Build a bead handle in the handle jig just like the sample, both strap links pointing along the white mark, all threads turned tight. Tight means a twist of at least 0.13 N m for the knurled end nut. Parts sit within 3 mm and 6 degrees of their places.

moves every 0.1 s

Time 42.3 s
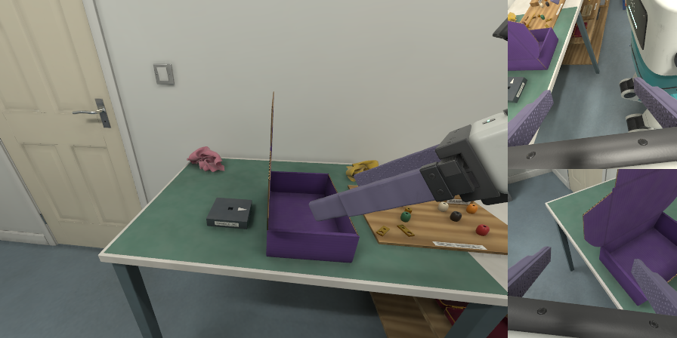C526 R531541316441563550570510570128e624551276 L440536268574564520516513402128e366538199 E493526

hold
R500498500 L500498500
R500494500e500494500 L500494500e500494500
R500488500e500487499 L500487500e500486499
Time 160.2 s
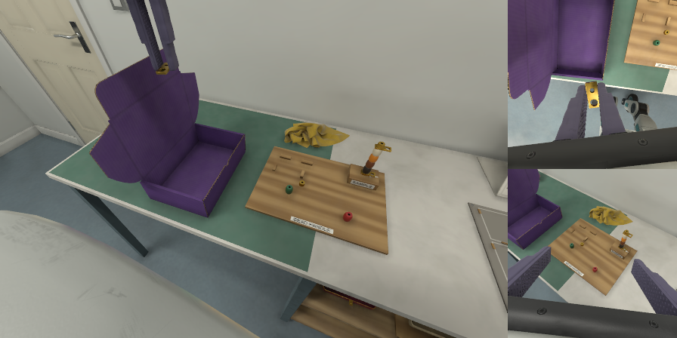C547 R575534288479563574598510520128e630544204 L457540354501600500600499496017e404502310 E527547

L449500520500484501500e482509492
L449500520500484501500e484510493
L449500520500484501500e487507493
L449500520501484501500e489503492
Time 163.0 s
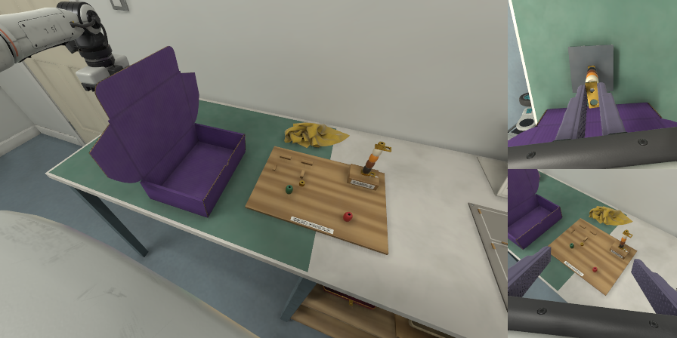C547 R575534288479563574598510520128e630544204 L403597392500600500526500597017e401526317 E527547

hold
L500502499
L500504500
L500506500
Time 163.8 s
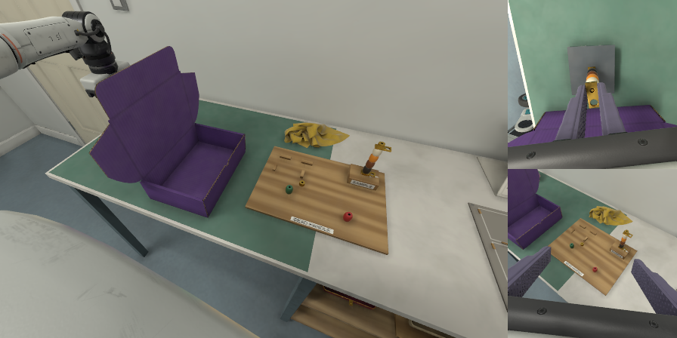C547 R575534288479564574598510520128e630544204 L403601392500600500526500597017e401528317 E527547

L500503500
hold
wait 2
L500501500
L500502500
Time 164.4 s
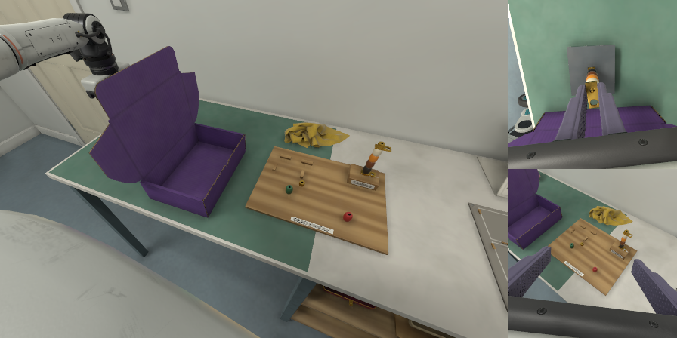C547 R575534288479563574598510520128e630544204 L403602392500600500526500597017e401528317 E527547

L500503500
L500503500500500500513
hold
hold
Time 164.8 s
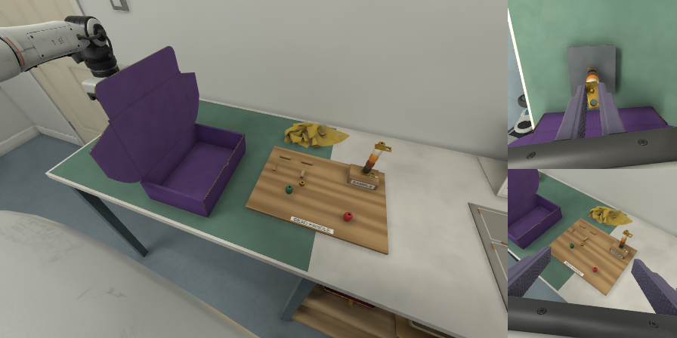C547 R575534288479564574598510520128e630544204 L403603392500600500526500597017e401528317 E527547

hold
hold
hold
hold
hold
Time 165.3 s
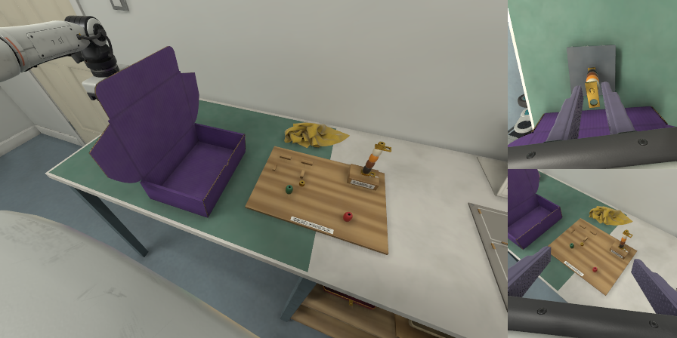C547 R575534288479563574598510520128e630544204 L403603392500600500526500597030e401528317 E527547

L500494500
L500487500
L499476498500501500500
L498465495
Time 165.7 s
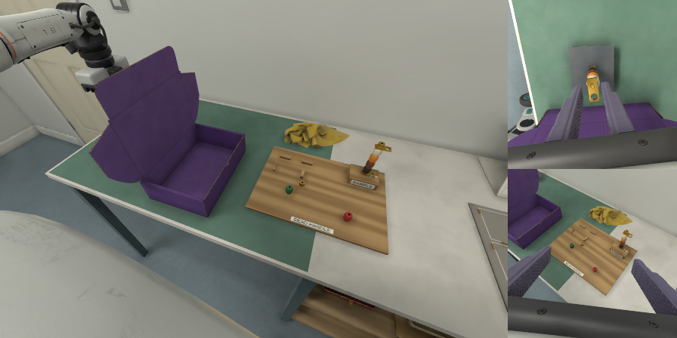C547 R575534288479564574598510520128e630544204 L403595391500600500527500596030e400526316 E527547

L497456491500502500500
L497451488500503500500
L496449486499504500500
L495449485499504500500
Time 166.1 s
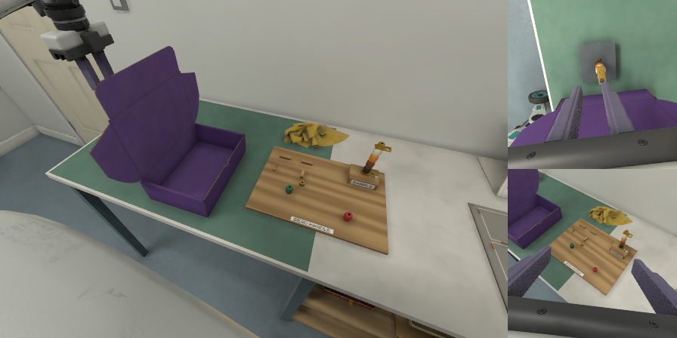C547 R575534288479563574598510520128e630544204 L402573386500600501531499595030e397520313 E527547

L495449485499504500500e499481492
L495450484499504500500
L497450484499504501500
L499454484499504501500
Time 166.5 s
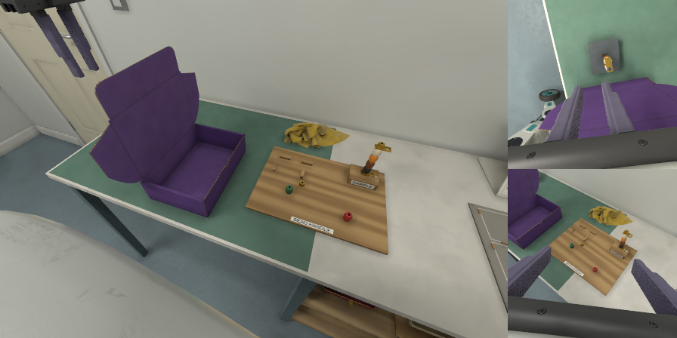C547 R575534288479563574598510520128e630544204 L400551379500600500537500593030e396513310 E527547

L508461484500504500500
L519471483500504500500e499482490
L532484481499504500500e496485489
L542492480499504500500e496492492
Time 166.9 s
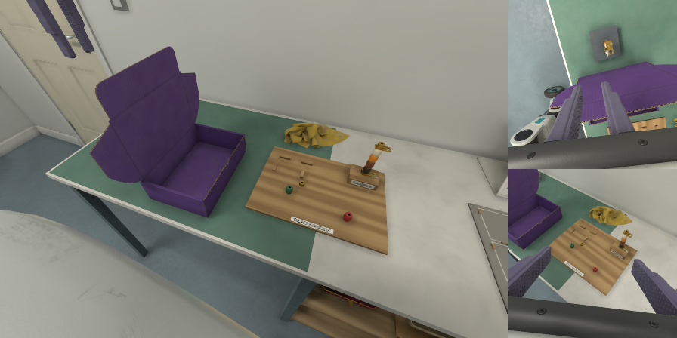C547 R575534288479564574598510520128e630544204 L410540372500600500542500591030e396506306 E527547

L547498481499504500500e498497496
L549501481499504500500e501498499
L550503482500504499500e503497502
L550507484500504499500
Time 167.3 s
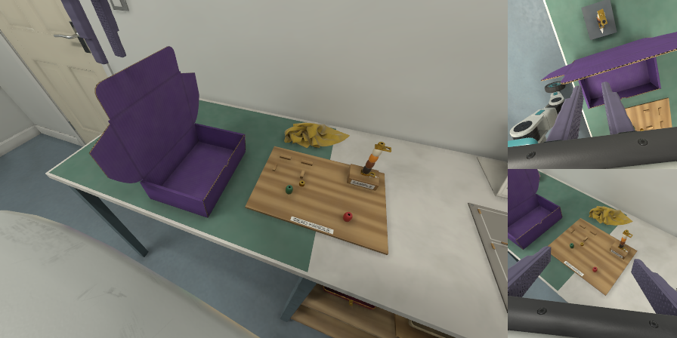C547 R575534288479564574598510520128e630544204 L431541364499600501548500588030e396505305 E527547

L548514489499504499500
L546521493499504499500
L545528497499504499500
L544532499500504499500
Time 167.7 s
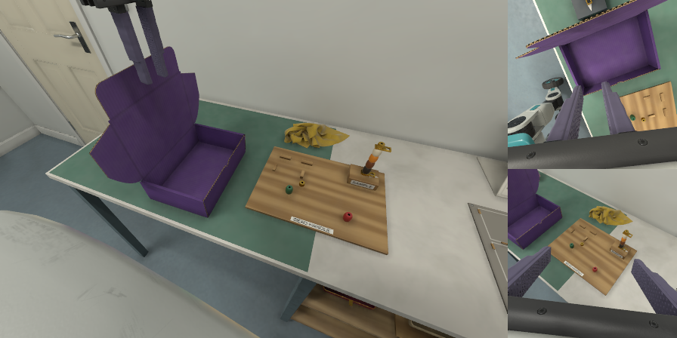C547 R575534288479564574598509520128e630544204 L451551361499600500553501585030e400504309 E527547

L544534500500504499500
L543534500500504499500e520499513
L543534501500504498500e522499513
L544534500500504498500
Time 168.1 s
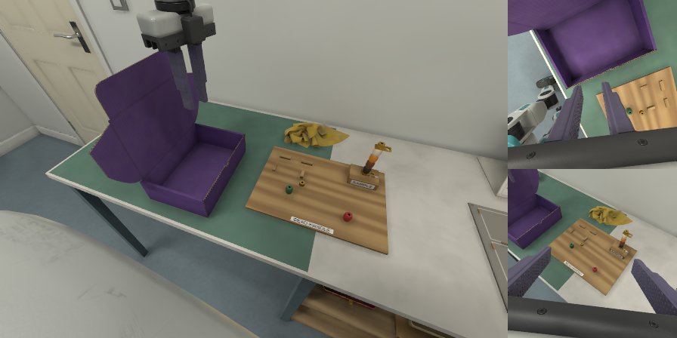C547 R575534288479564574598509520128e630544204 L470565361499600500558501581030e409503315 E527547

L543534501500503499500
L543534501500504499500
L543534501500504499500
L543534501501504499500
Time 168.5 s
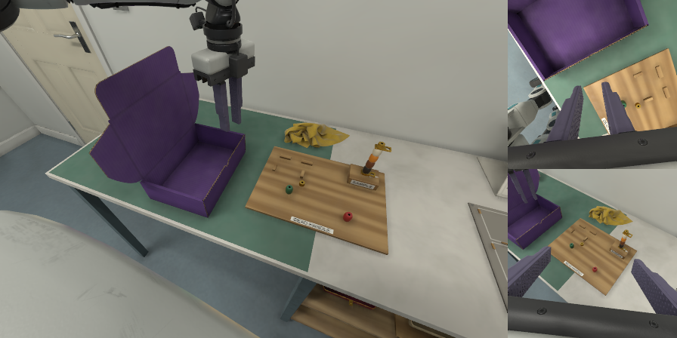C547 R575534288479564574598509520128e630544204 L489580361499600499563501578030e423505322 E527547

L544534501501504499500
L544534501501504499500
L543534501500504499500
L543534500500504499500
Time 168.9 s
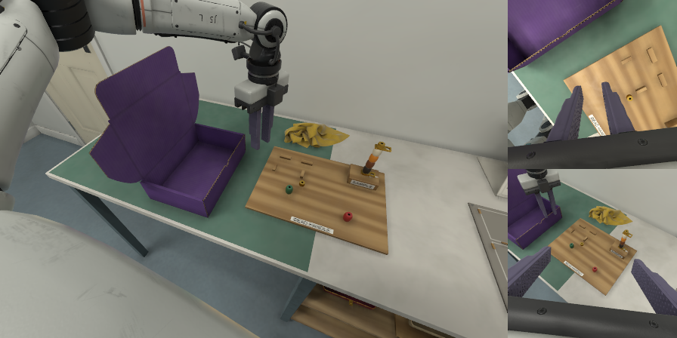C547 R575534288479564574598509520128e630544204 L507595361499600499568501574030e440511327 E527547

L543534500501504499500
L543534501501504499500e543519502
L544534501501504499500
L543534501501504499500
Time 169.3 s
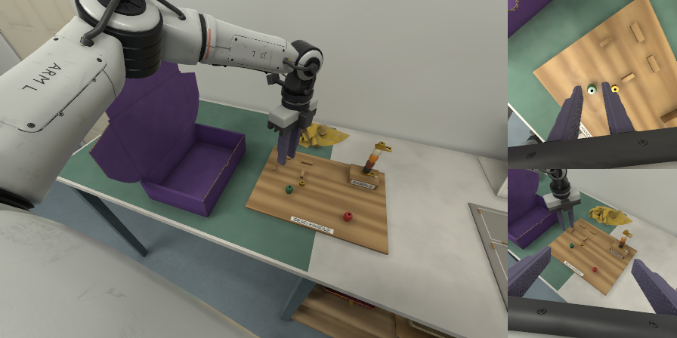C547 R575534288479564574598509520128e630544204 L526609361499600500572501569030e460520328 E527547

L539534501500505499500
L533533501500507499500
L524529501501509499500
L515524501501510499500
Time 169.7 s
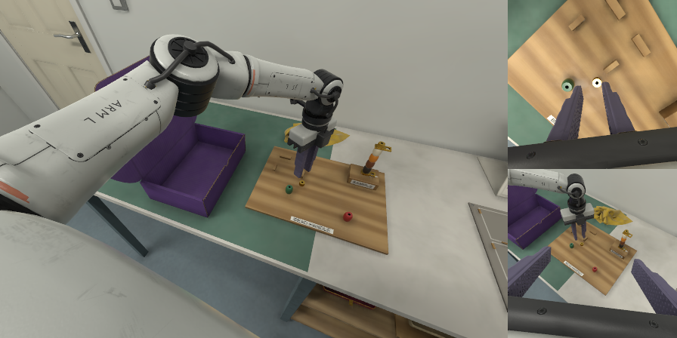C547 R575534288479564574598509520128e630544204 L538622361499600499579501561030e476533325 E527547

L507517501501508499500
L503510501501505499500
L500504501
hold
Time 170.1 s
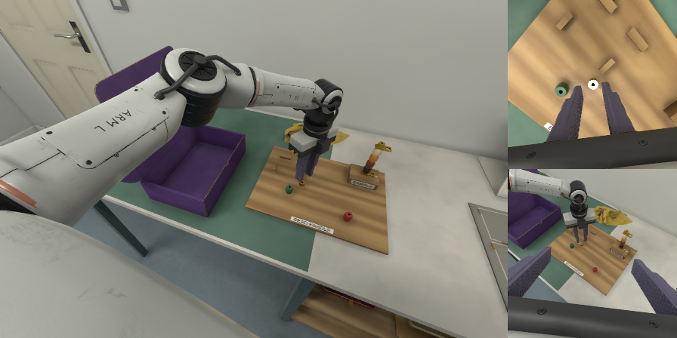C547 R575534288479563574598510520128e630544204 L540626361500600500583500556030e478536324 E527547

hold
hold
L500505500
L501510500
L501516500
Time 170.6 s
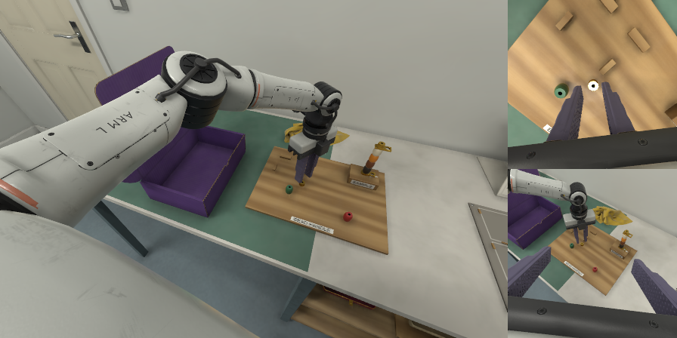C547 R575534288479563574598510520128e630544204 L540628361500600500583500556030e479538324 E527547

L501519500
L500518500
L500512500
L500506500
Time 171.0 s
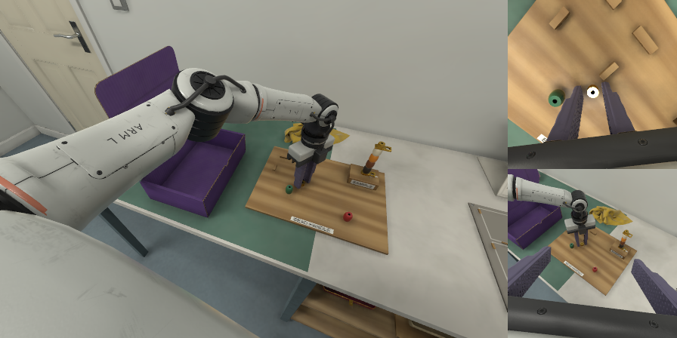C547 R575534288479564574598510520128e630544204 L540635361500600500583500556030e480542323 E527547

hold
hold
hold
L500500500500501500470
hold
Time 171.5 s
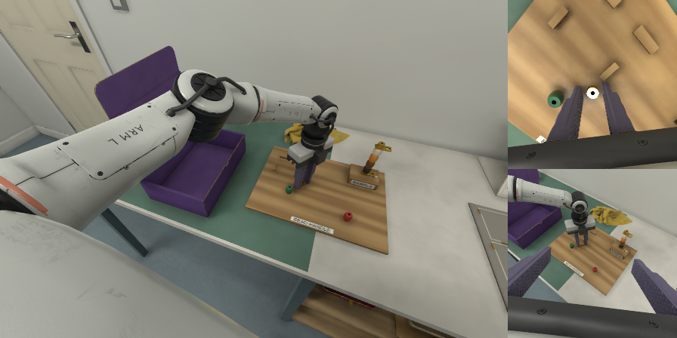C547 R575534288479563574598510520128e630544204 L540636361500600500583500555030e480543323 E527547

L500500500500500500500
hold
hold
hold
L500497500
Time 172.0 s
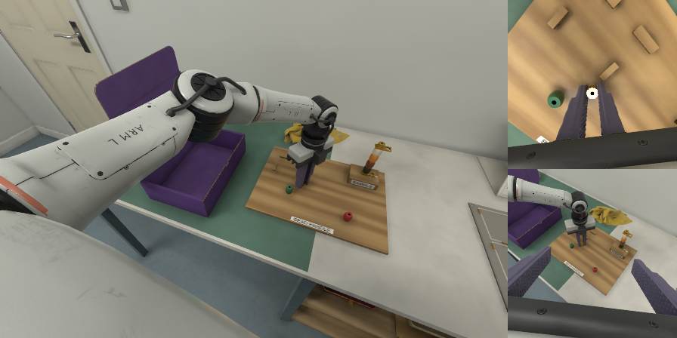C547 R575534288479564574598510520128e630544204 L540636361500600500583500555016e480543323 E527547

L500491500
L497483500500499500500
L492474500500497500500
L484467500500495500500
